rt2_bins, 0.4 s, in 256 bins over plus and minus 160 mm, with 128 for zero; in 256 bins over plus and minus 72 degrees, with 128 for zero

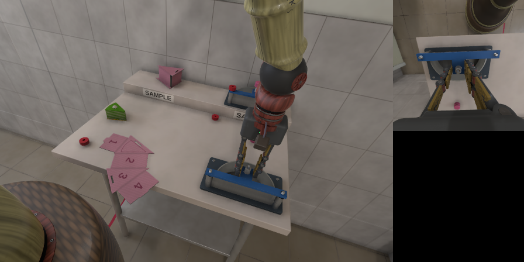R 513 -227 86, 1 -1 -100, -30 95 -1, 32. Camera 111 -290 515, 66 39 -64, 57 -82 8

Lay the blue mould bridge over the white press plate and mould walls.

0 128 128 125 128 128 128 255
